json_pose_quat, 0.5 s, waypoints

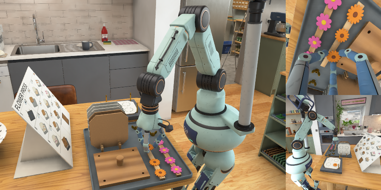R 400 283 1000, -1 0 -100, 100 -1 -1, 33, tips 0 -24 146, 21 13 146, -21 12 146. Base. Camera 654 996 1545, -28 -87 -40, -96 29 2
{"arm": {"position": [0.400, 0.283, 1.000], "rotation": [0.003, -0.709, -0.705, 0.002], "gripper": 0.033, "thumb": [0.000, -0.024, 0.146], "index": [0.021, 0.013, 0.146], "middle": [-0.021, 0.012, 0.146]}, "base": [0.000, 0.000, 0.000]}

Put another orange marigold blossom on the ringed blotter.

{"arm": {"position": [0.379, 0.195, 1.068], "gripper": 0.018, "thumb": [0.000, -0.017, 0.143], "index": [0.012, 0.007, 0.142], "middle": [-0.012, 0.007, 0.142]}}
